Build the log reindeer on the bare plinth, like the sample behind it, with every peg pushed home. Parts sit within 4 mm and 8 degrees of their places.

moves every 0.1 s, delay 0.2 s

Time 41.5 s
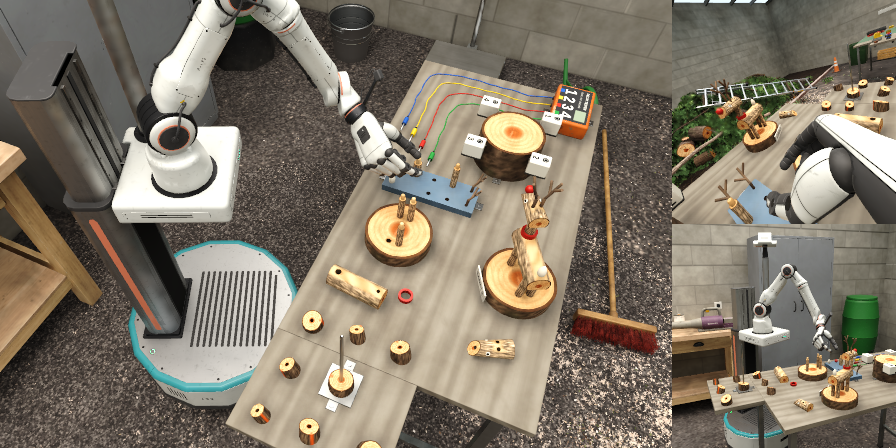C553 R556760498582557498498500400023t521536677i521598678m509562605r486557593l470555585e449642507

R528518504501494500500
R519516502
R511512500
R504506500
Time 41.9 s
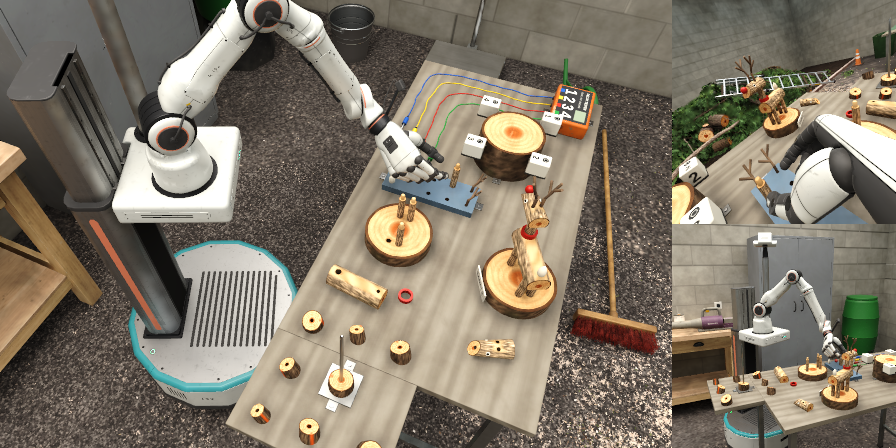C553 R574770502581558508510500400023t521536677i521598678m509562605r486557594l470555585e461653508

hold
R499499499
hold
R501501499
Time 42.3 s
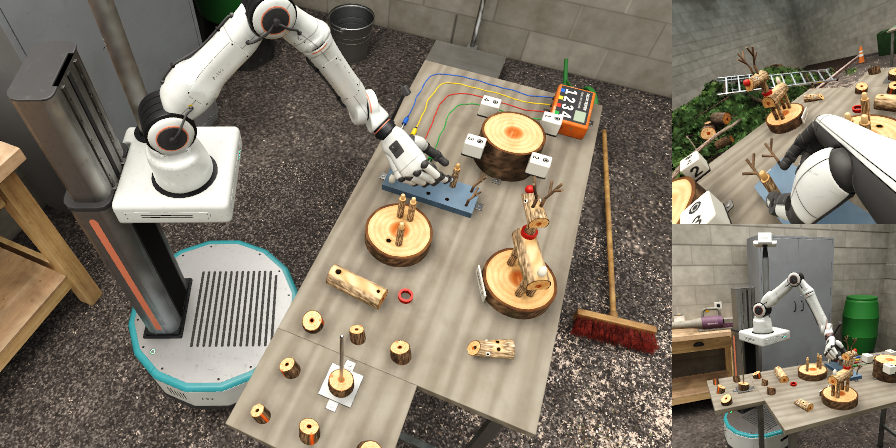C553 R576772502581557509510501401023t521536677i521598678m509562605r486557594l470555585e463655508

R506503500500500499500
R510506500
R510507500
R508505500
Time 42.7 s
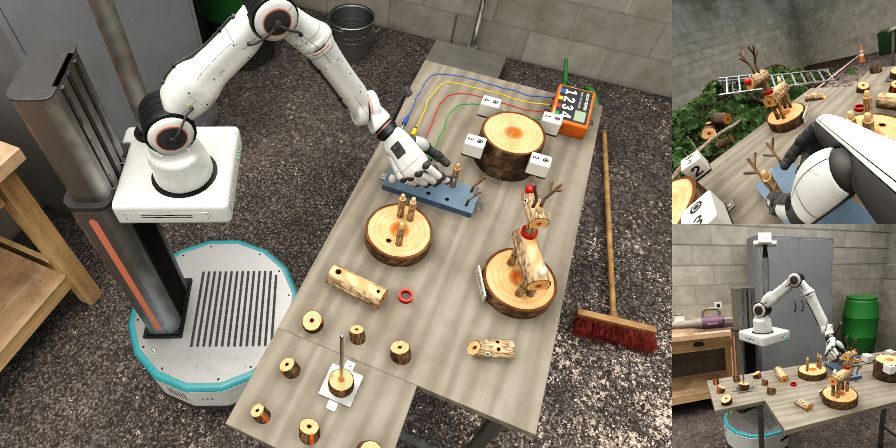C553 R578774502582557508510500401023t521536677i521598678m509562605r486557594l470555585e465657508

R507504500
R506503500
R502502499500499500500
hold
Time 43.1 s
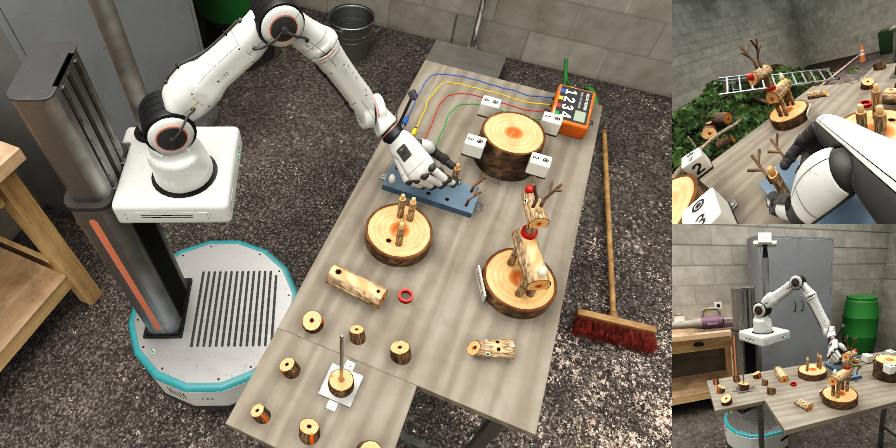C553 R582777502582557508510500401023t521536677i521598678m509562605r486557594l470555585e467661509

hold
hold
Rt500504500i500496500
hold
Rt500504500i500495500
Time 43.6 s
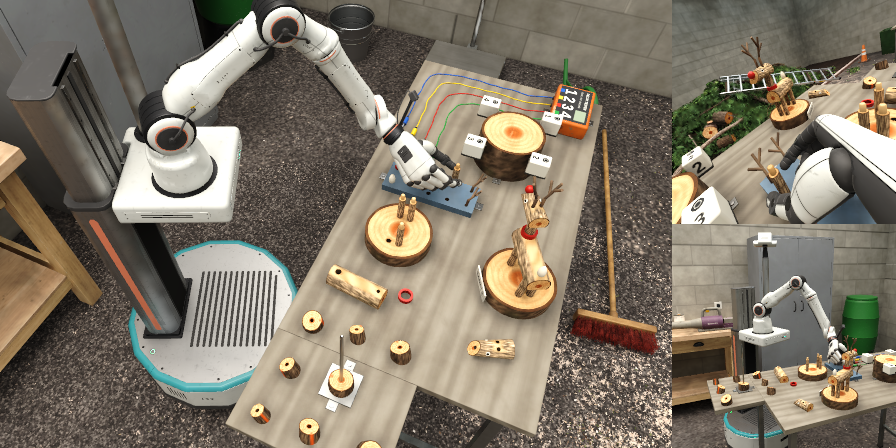C553 R582777502582557509511500401022t521536677i521598678m509562605r486557594l470555585e467661508

Rt500504500i500495500
Rt500504500i500495500
Rt500504500i500495500
Rt500504500i500495500
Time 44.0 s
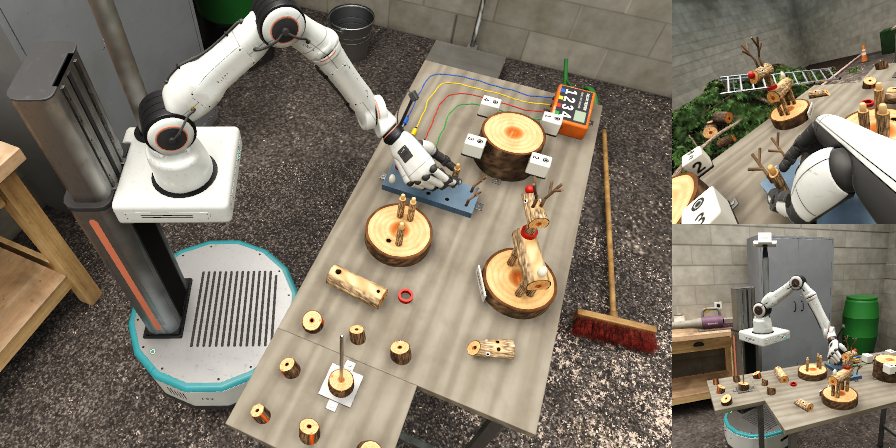C553 R582777502582557509511500401014t522542677i522592678m509562605r486557594l470555585e467661508

Rt500504500i501495500
Rt500504500i501495500
Rt499504500i500495500
Rt500501500i500498500
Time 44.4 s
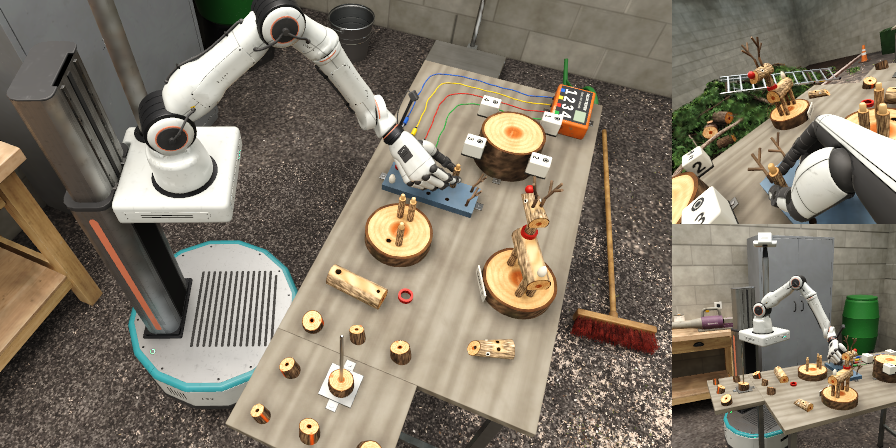C553 R582777502582557509511500401007t522546677i522586678m509562605r486557594l470555585e467661508

Rt501506498i501493498m500500498r500501498l500500498
Rt501513496i502488495m500499495r500500496l500500496
Rt501516495i502485494r500500496l501500496
R499494499m500500495r500500496l501501496
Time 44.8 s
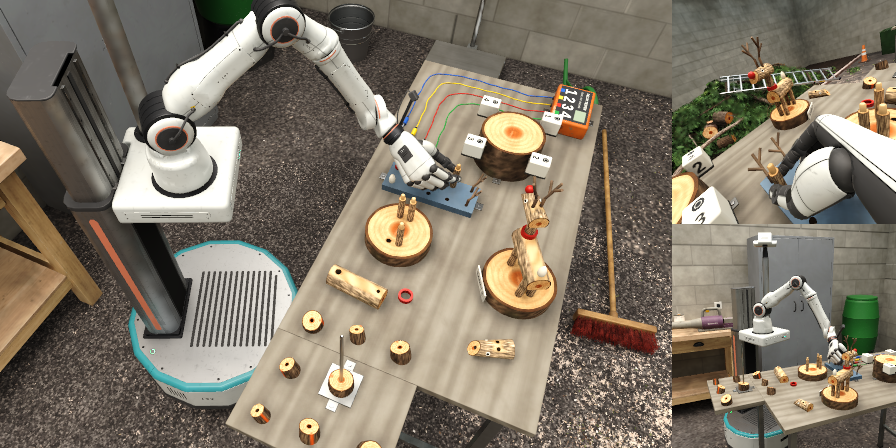C553 R582777502582557509511500401004t522548677i523583678m509562604r486557592l470555584e467661508

R499484499t501517495m500500495r500500496l501501496
R497475499500501500500r499500496
R491472498500502500500m500500496r499501496l500501497
R482471497500504500500m500500496r500501496l500501497
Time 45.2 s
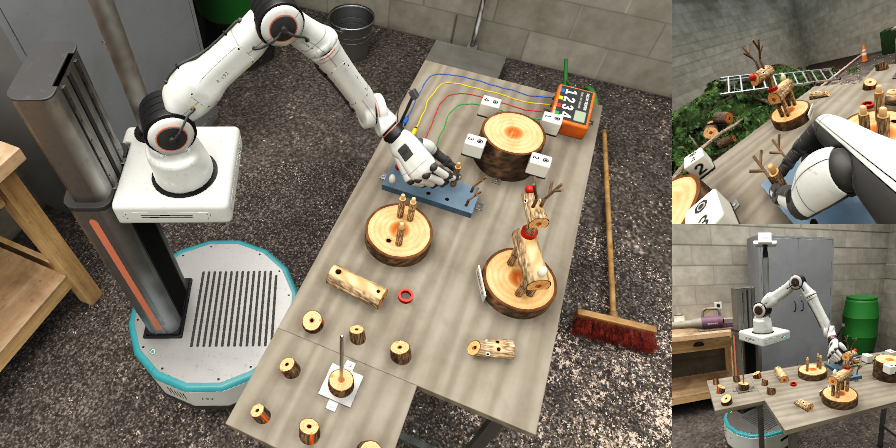C553 R582772502582557509511500401003t522548676i523582677m509562597r486557587l470556578e464657507

R469468494500508500500
R458466492500511500500m500500496r500501497l500501497
R454466490500512500500
R455469487499513500500m500501497r499502498l500501498
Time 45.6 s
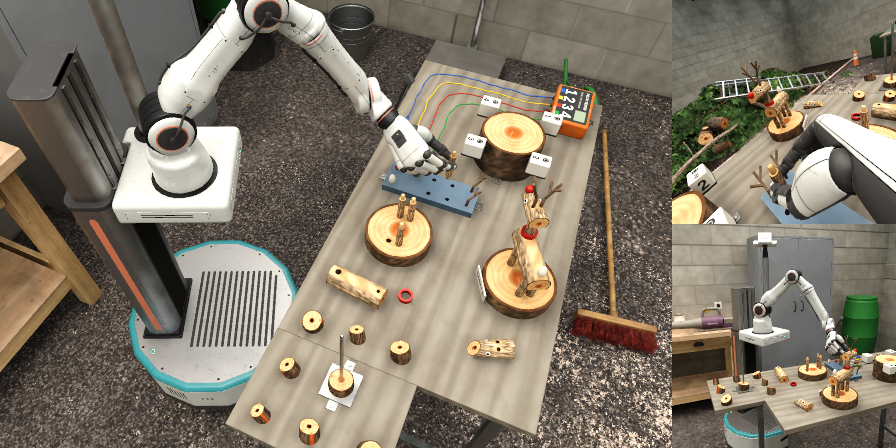C553 R575761501582557504504500400002t521548676i523582677m509562594r486558583l470557575e457649507

R457474482499513500500
R457479476500513500500m500502498r499502499l500501499
R458485469500513500500
R459489464500512500500
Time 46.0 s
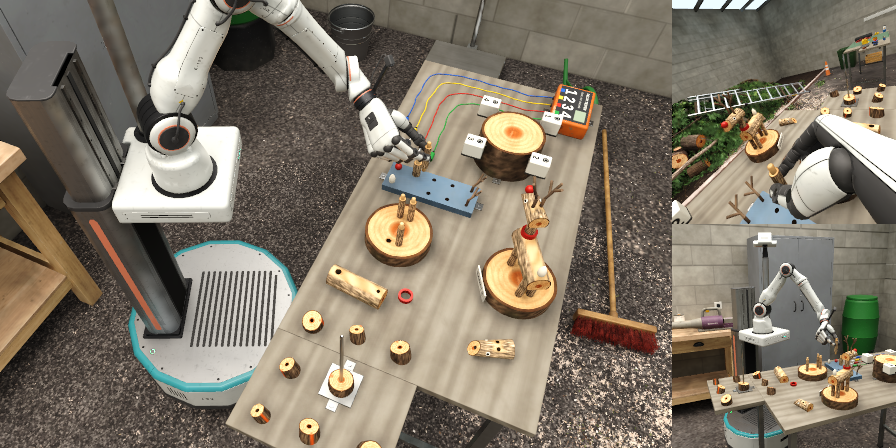C553 R553747494581557487485500401003t521548676i523582677m509563590r486560580l469559572e441636504

R462494461500512500500
R467501458499513500500
R476510458499514500500
R486520458499514500500
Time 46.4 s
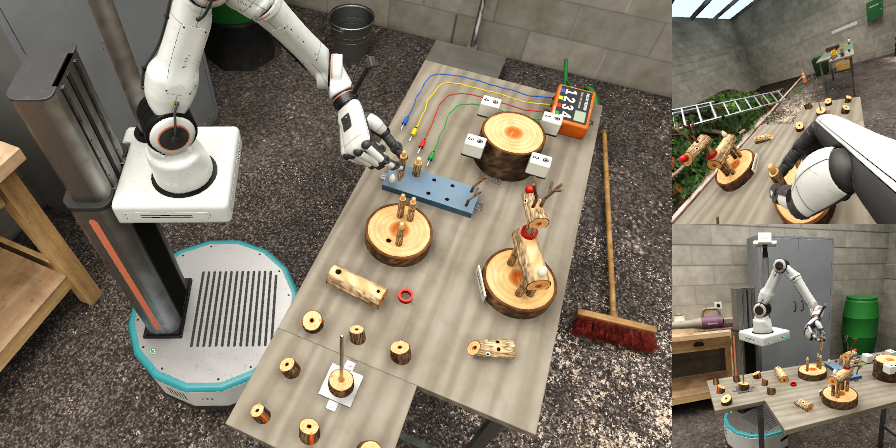C553 R537743480579557476470501405004t521548676i523582677m509564589r485560580l469560572e434632500

R496529459500513500500
R503533461500511500500
R504532468499509500500
R502528478499507500500
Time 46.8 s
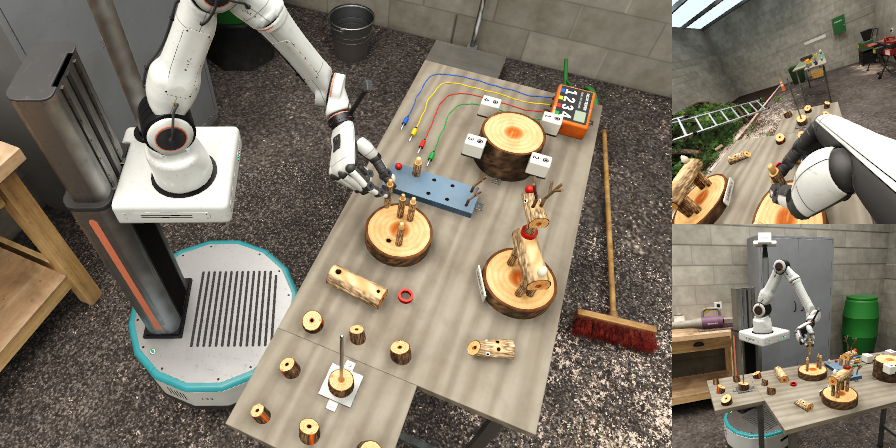C553 R531753460572557460451501413004t521548676i523582677m509564589r485560580l469560572e445637497

R501522489500504500500
R500516496
R499508499
hold
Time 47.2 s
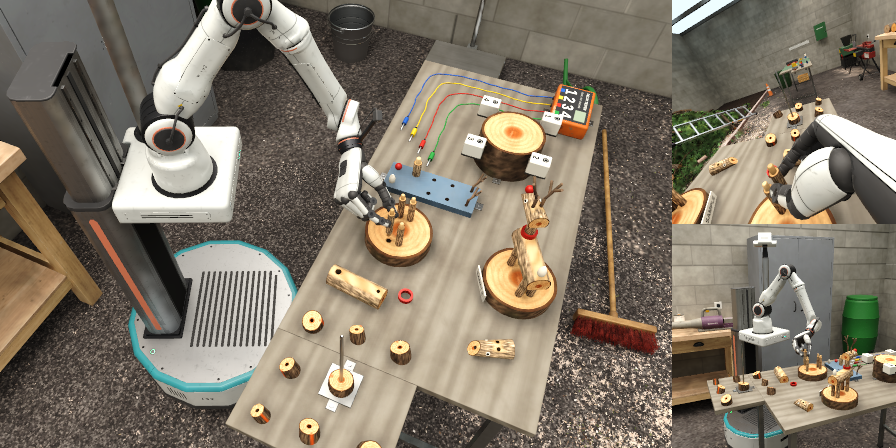C553 R532764452568557454444500417004t521548676i523582677m509564589r485560580l469560572e454644497

hold
R499500500
R499502500
R499504500501500499500
R499505500
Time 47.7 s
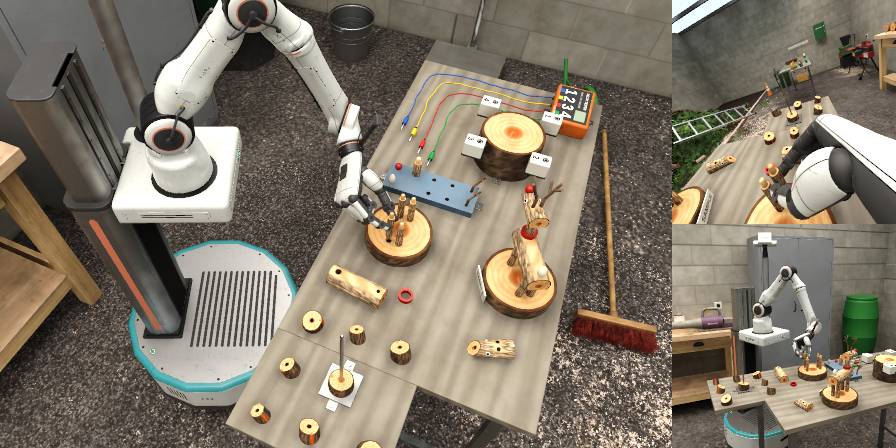C553 R532766452568557454444500417004t521548676i523582677m509564589r485560580l469560572e455644498

R499505500
R500505500
R499505499
R499505499
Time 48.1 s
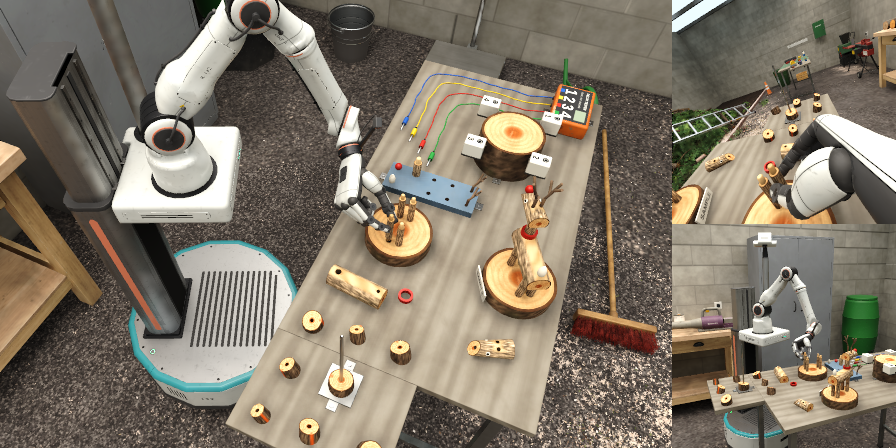C553 R532768452569556454444501417004t521548676i523582677m509564589r485560580l469560572e457646498

R499505500
R499505500
R499505499
R499505499
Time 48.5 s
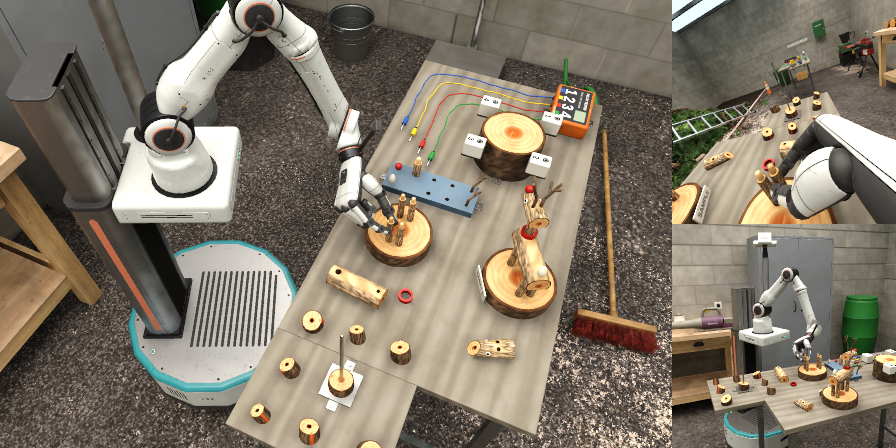C553 R532771452569556455444501417004t521548676i523582677m509564589r485560580l469560572e458648499

R499504499
R499502500
R499499499
R499499499
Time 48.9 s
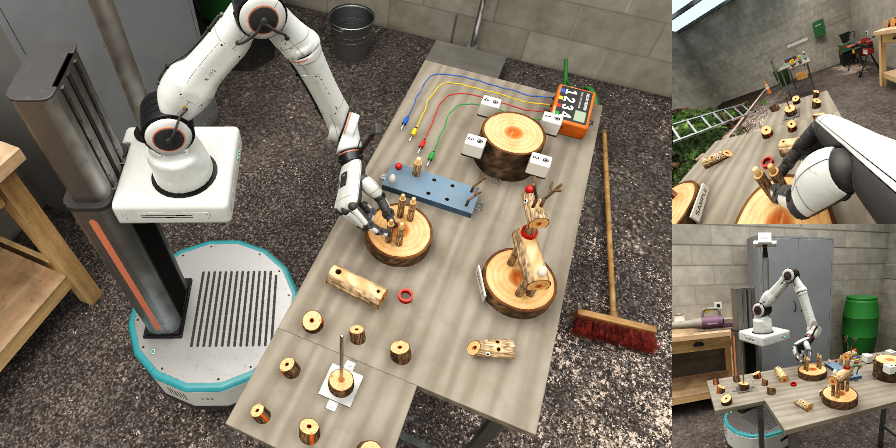C553 R532773452569556454444501417004t522548676i523582677m509564589r485560580l469560572e460649499

hold
hold
hold
hold
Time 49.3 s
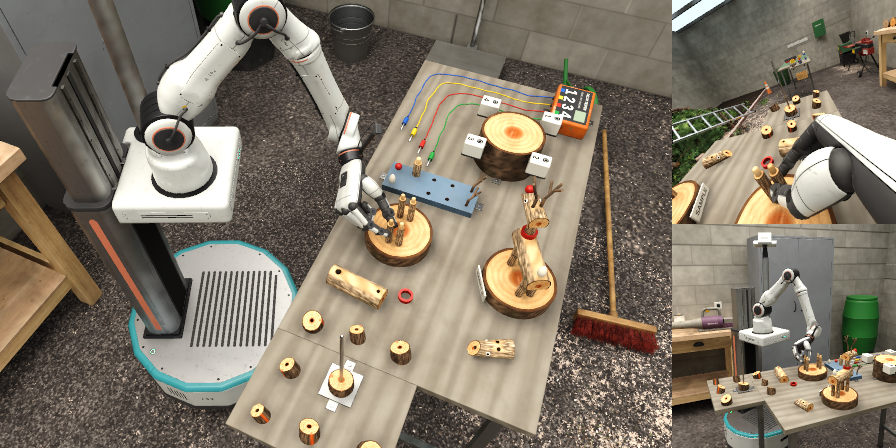C553 R532773452569557455444501417004t522549676i523582677m509564589r485560580l469560572e459649499

Rt502513496i502489497
R499499500t501505499i501496499
Rt500499500i500501500
hold
Rt500498500i500501500
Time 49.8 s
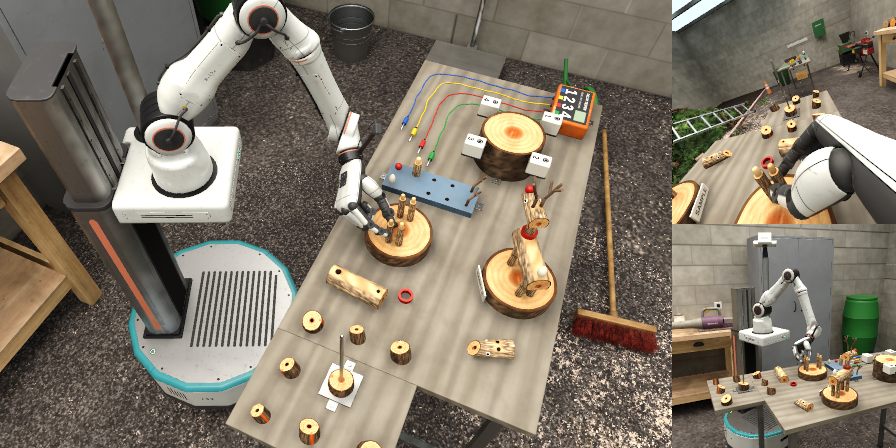C553 R532773452569557455444501417005t522548677i523584678m509564589r485560580l469560572e459648499

Rt500498500i499502500
Rt500495500i499505500m500499502r500499501l500499501
Rt500490500i499511500m500498507r500500505l501498505
Ri499510500m500496508r500499505l501498504
Rm499499509r500498510l501498507
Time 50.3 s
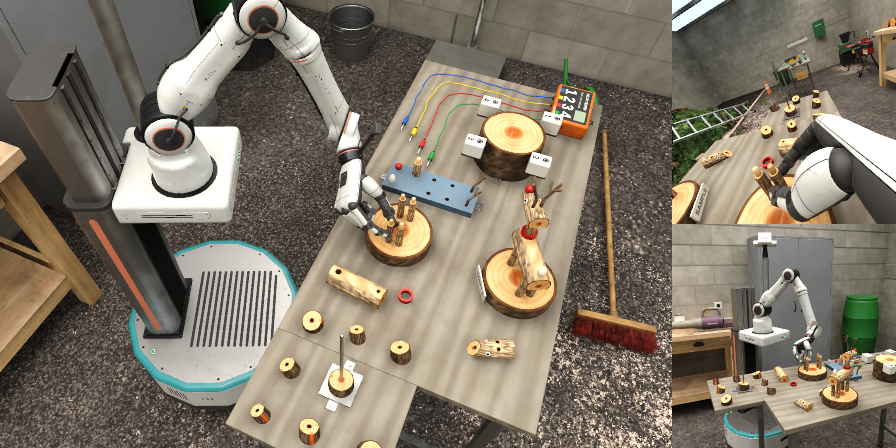C553 R532773452569557455444501417012t522543677i522588678m509564590r486560580l468559573e459648499

Ri500503500l500499505
Rm500501506r500499507l500500504
Rm500500503l501500502
R498499500m500500503l501500502
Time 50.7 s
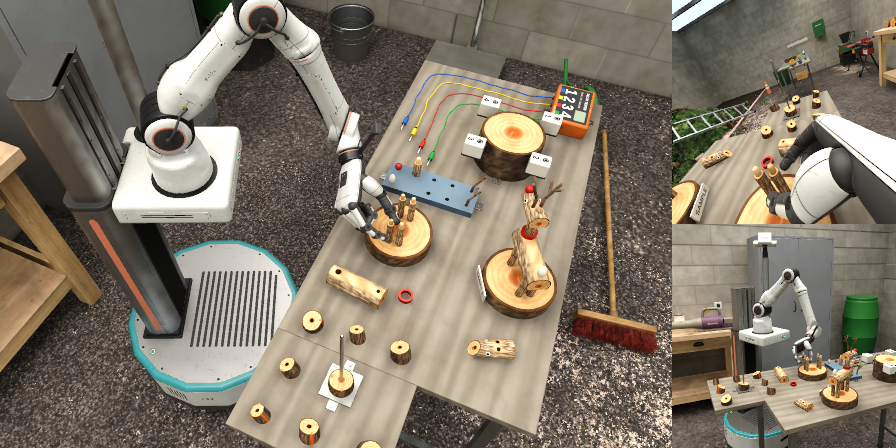C553 R532773452569557455444501417023t521536677i522598678m509562600r486557591l469556581e459648499

R497498500m500500503l501500502
R492494504l501500502
R486488508l501499501
R482486506l501499501
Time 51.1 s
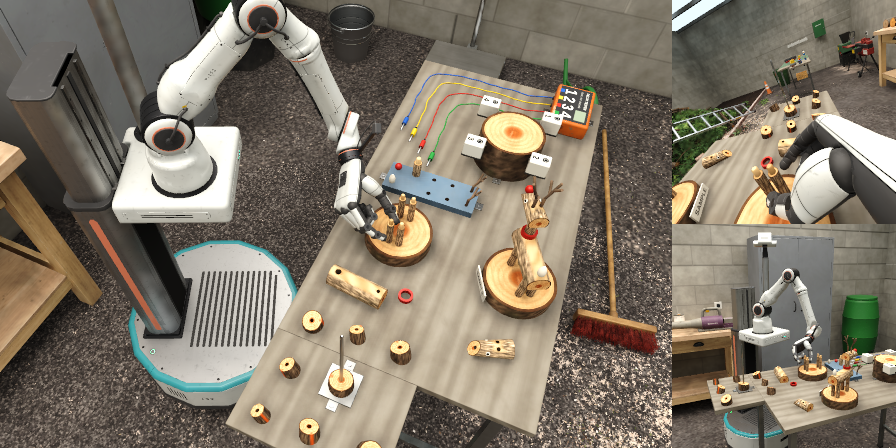C553 R532773452569557455444501417023t521536677i522598678m509561604r486557593l469556583e459648499

R482488500
R486493492
R491497487
R495499490
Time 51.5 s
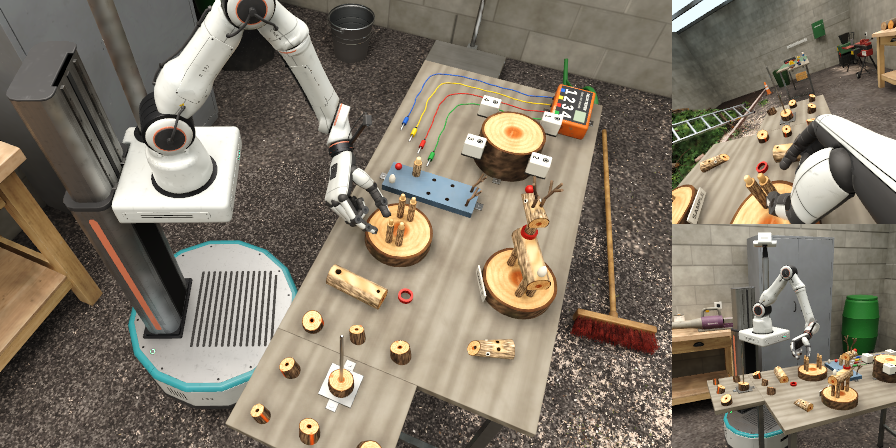C553 R524767454569557455445501417023t521536677i522598678m509561605r486557594l470555584e452642499

hold
R499499499
hold
hold
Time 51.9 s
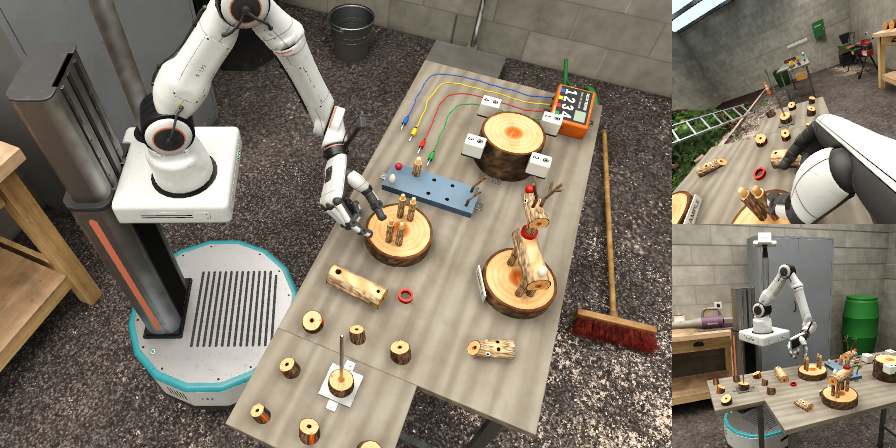C553 R523767451569557455445501417023t521536677i522598678m509561605r486557594l470555584e452642498

Rt500496501i500506502m499500505
Rt499481503i501517503m498503524
Rt500468502i503535501m497529556
Rt500458497i509538498m498574563
Rt501469496i507525497m500572541
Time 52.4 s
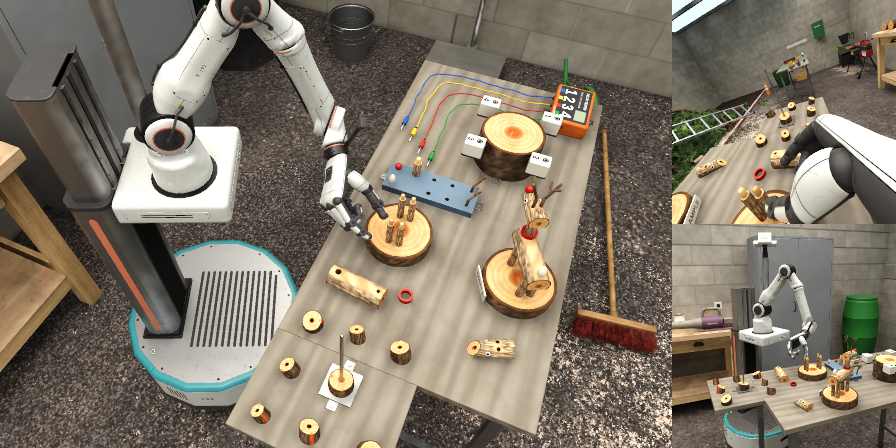C553 R523767451569557455444501417055t521516680i523619681m507567637r486557594l470555584e452642498

Rt500482496i508513497m503546511
Ri504507498m503523500
hold
Rt500499500
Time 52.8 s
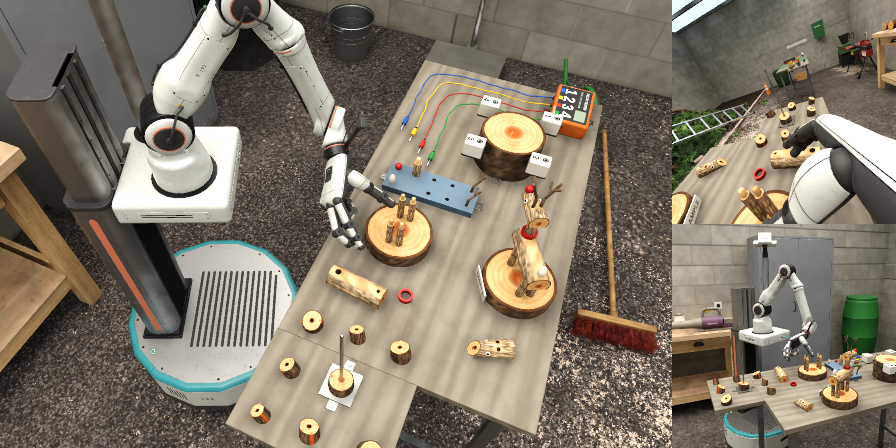C553 R523767451569557455444501417136t521485675i533647677m509642678r486557594l470555584e452642498

hold
hold
hold
hold
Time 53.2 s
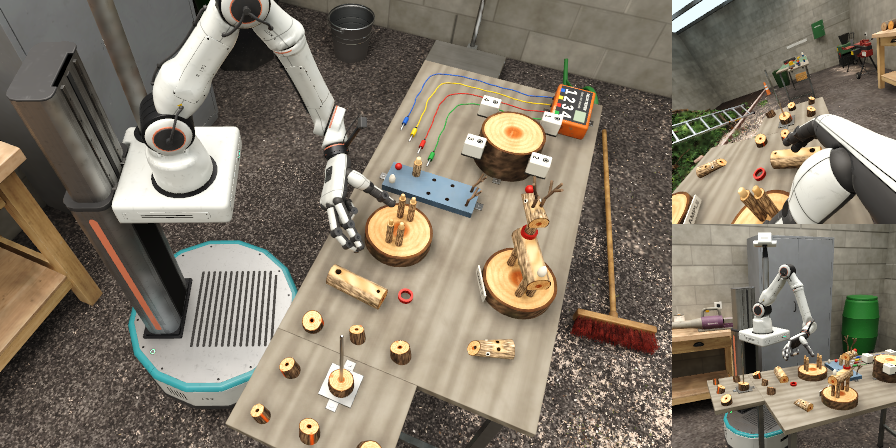C553 R523767451569557455444501417136t521484675i533649677m509649678r486557594l470555584e452642498

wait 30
R503485493501502496500t500508501i500493501m500497500
R507470486502504492500t500513501i500488501m500491500
R510457479502505489500t500515501i500485501m500487500
R511450476502506487500t500513500i500487500m500487500
R513446475502506486500t500513500i500488500m500487500
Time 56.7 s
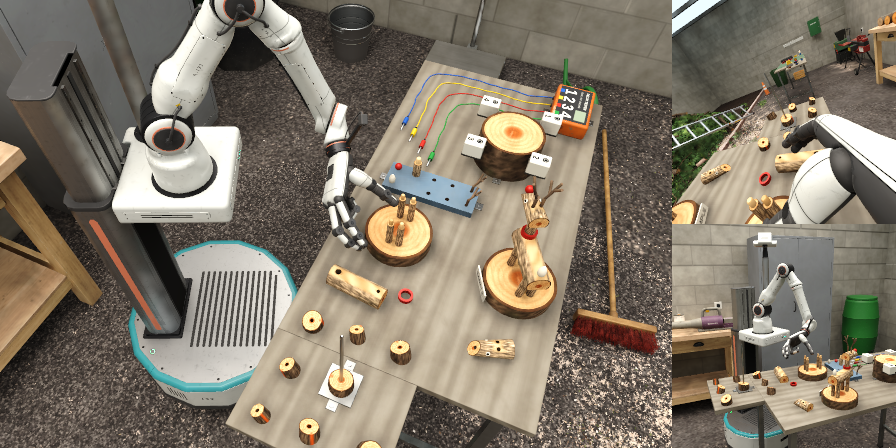C553 R525758447571552453442507419124t521495676i533638678m509642678r486557594l470555584e445637493

R513446475501506486500t500514500i500488500m500488500
R513447475501507486500t500514500i500488500m500488500
R514446474501507485500t500512500i500488500m500488500
R514447475502506486500t500503500i500495500m500488500
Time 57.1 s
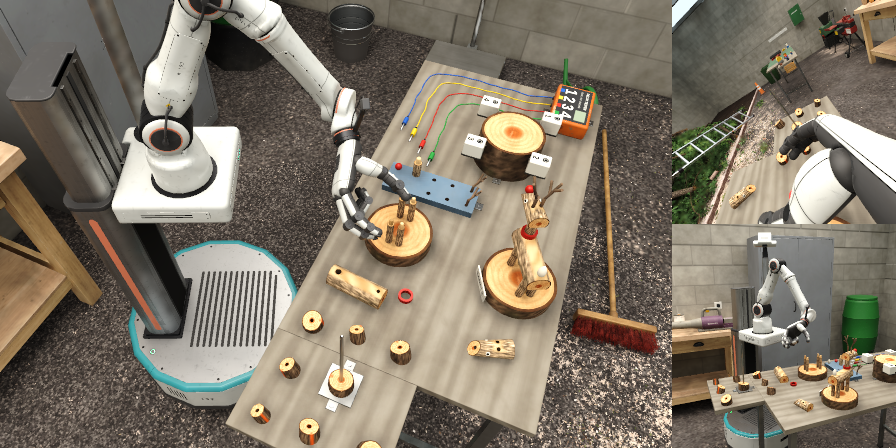C553 R531734436576538448438521425090t521513677i533621678m509625678r486557594l470555584e433630487

R515449478502505486500t500502500i500495500m500495500
R522456485502501486500t500502500m500495500
R531466495502495486500t500501500i500499500m500499500
R541475507502487487500t500507500i500496500m500495500r500500498l500500498
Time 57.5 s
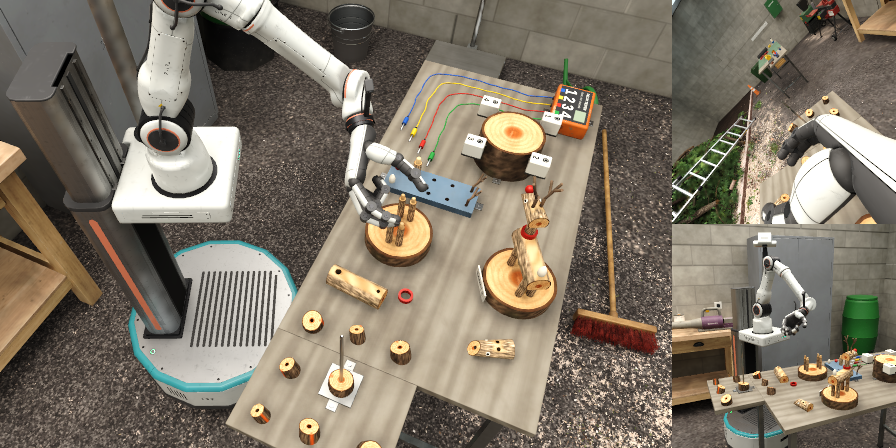C553 R538711425578524443438537431072t521520677i533612678m509613678r486557594l470555584e425627484

R546484518502481489500t500501500i500499500m500499500r500499500l500500501
R547490527502477491500t500506500i500496500m500497500r500500498l500500499
R546493533503475492500t500498500i500502500m500501500r500500501l500500501
R541496538504474495500
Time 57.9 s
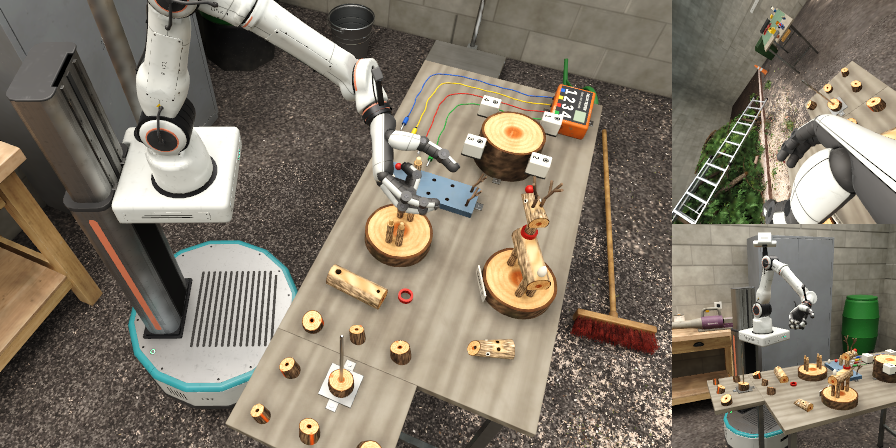C553 R557700430591510461461549422064t522524677i533609678m509610678r486557593l470555584e425627483

R537499543504473498500
R531504547504473501500
R525509549504472504500
R516516549504472508500
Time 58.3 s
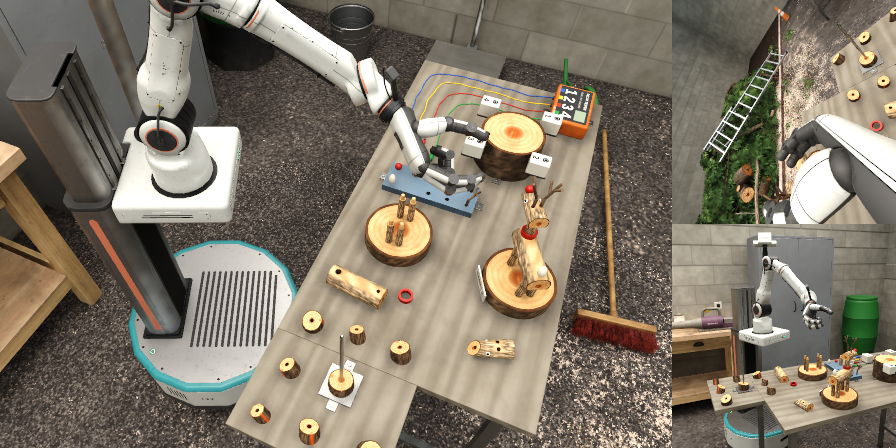C553 R576698448600505496494555417067t521523677i533611678m509610678r486557594l469555584e426627483

R507520546503474510500
R501516533501482509500
R497511517500490506500
R496506509500494504500
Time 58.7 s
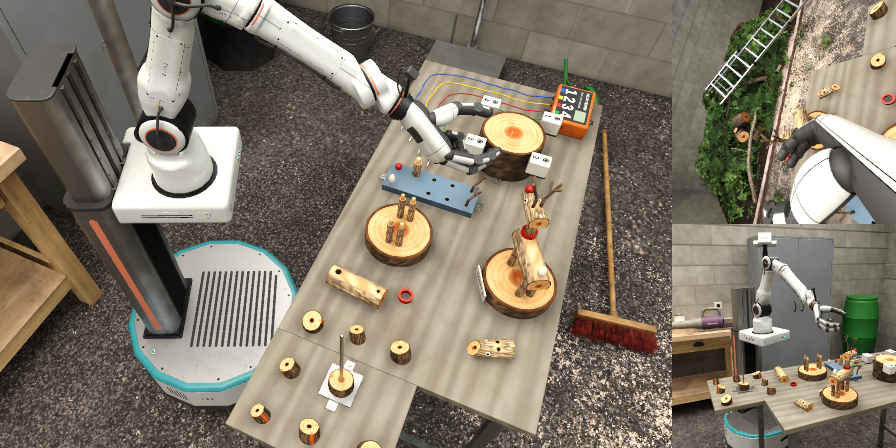C553 R583705470594514533518560422067t521523677i533611678m509610678r486557594l469555584e427628482

R496506506500495504500
R497505506500496503500
R497505506500496503500
R497505506500496503500
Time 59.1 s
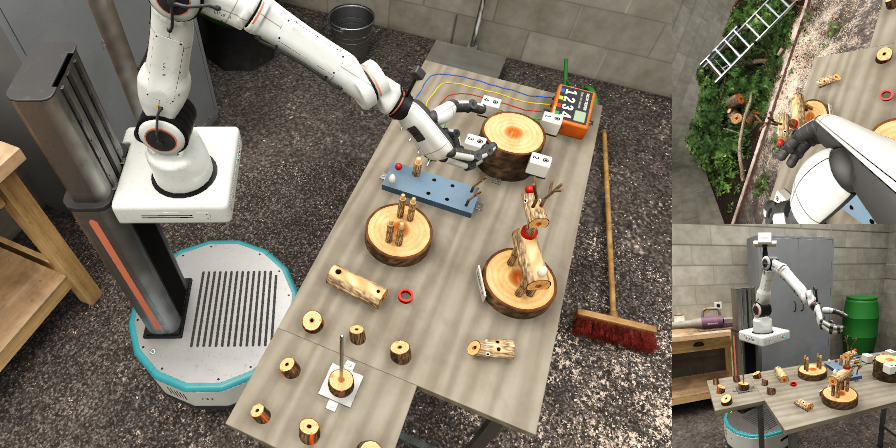C553 R582708474589520540521561424067t521523677i533611678m509610678r486557594l469555584e427628482

R497504506500496503500
R497505506500496503500
R497505505500497502500
R497505505500497502500
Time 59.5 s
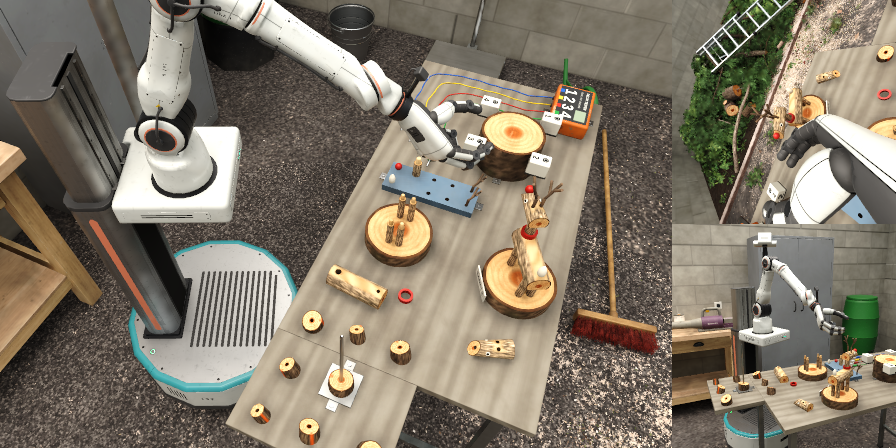C553 R581711478586523545523562425067t521523677i533611678m509610678r486557594l469555584e427628482

R497503507500496502500
R497503506500496503500
R494508507500495506500
R487517509499492511500
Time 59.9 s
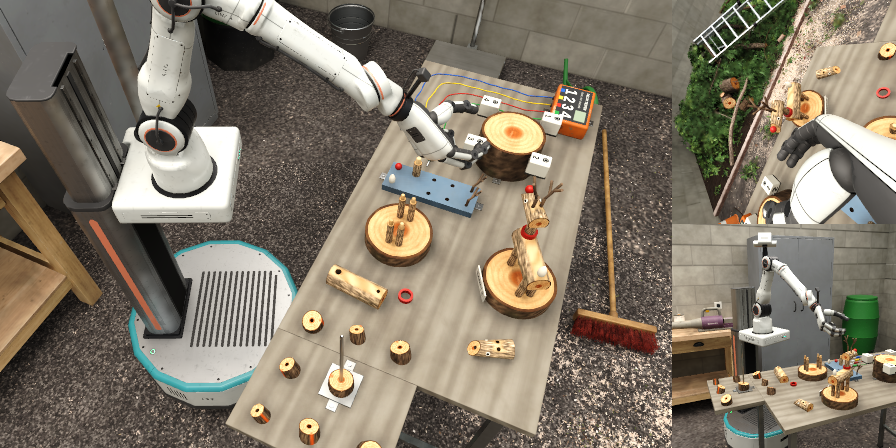C553 R580713481583526550524563426067t521523677i533611678m509610678r486557594l469555584e428628481

R481523511498490514500
R475529510496489518500
R468532505495489521500
R461534497493489524500
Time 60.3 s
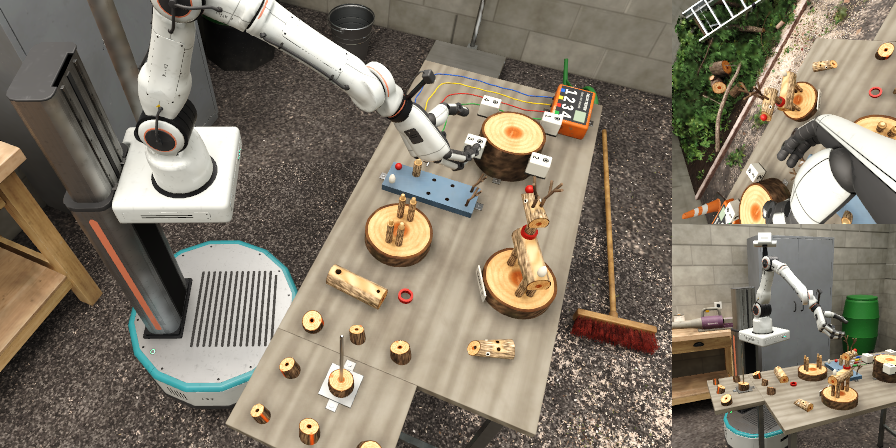C553 R574723485571539558522566428067t521523677i533611678m509610678r486557594l469555584e428628481

R456532488491491525500
R456527480490495524500
R456522473489497523500
R457517468488499523500
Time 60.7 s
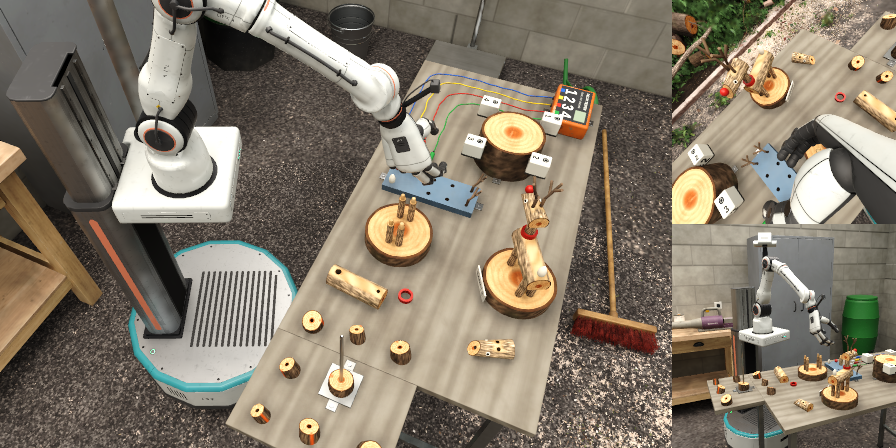C553 R556738483545566560509563423067t521523677i533611678m509610678r486557594l469555584e429628480

R457512464486501522500
R459506461485503521500
R461500458484505519500
R463495456483506518500
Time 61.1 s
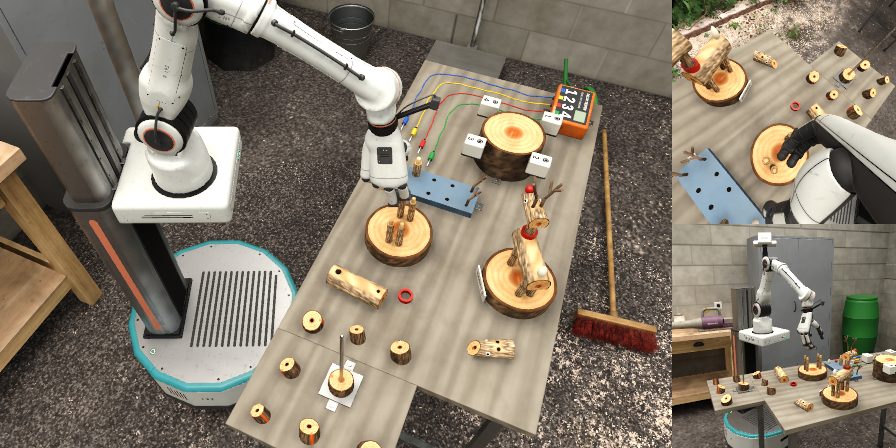C553 R536746467521586546489548413067t521523677i533611678m509610678r486557594l469555584e430629479

R464490456482507517500
R468490457483508515500
R475499460486508514500
R483514462490508513500
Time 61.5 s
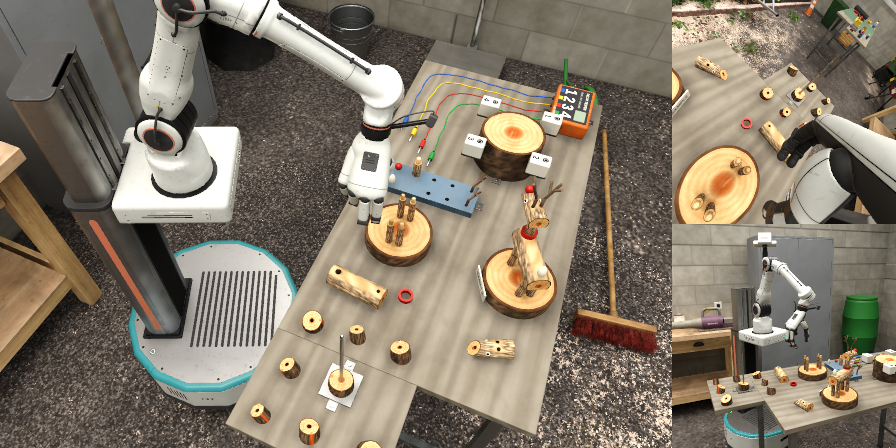C553 R519744447501598522471521407067t521523677i533611678m509610678r486557594l469555584e431629479

R493534467495507512500
R498548469499506510500
R501555471501506509500
R501553474501506508500
